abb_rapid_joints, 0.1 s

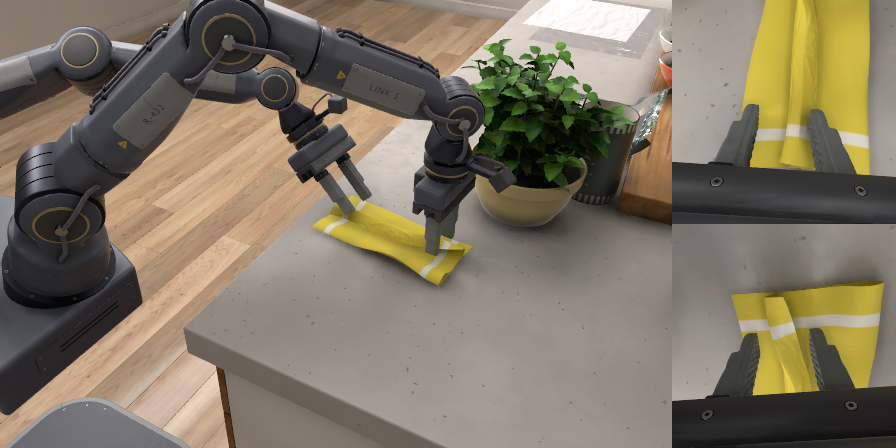R joints 42 32 -14 67 -3 64 -136, 379 -640 25, 4 0 -100, -99 11 -4, 40. L joints -47 92 33 27 -18 46 -44, 406 -477 29, -5 -70 -71, -99 11 -3, 40. Torso joints 527. Camera -377 -879 612, 71 40 -58, 49 -87 0
T_ROB_R: MoveAbsJ [42.1,31.8,-14.1,66.7,-3.3,64.5,-136.4], vmax, fine, tool0;
T_ROB_R: g_MoveTo 40.5;
T_ROB_L: MoveAbsJ [-47.5,91.7,32.8,27.3,-17.7,46.4,-43.6], vmax, fine, tool0;
T_ROB_L: g_MoveTo 40.4;
Set_torso [527.0];

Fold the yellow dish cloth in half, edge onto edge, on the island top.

T_ROB_R: MoveAbsJ [45.0,29.9,-10.5,69.3,2.2,57.2,-139.8], vmax, fine, tool0;
T_ROB_L: MoveAbsJ [-47.2,91.7,31.4,26.6,-19.6,43.2,-46.9], vmax, fine, tool0;
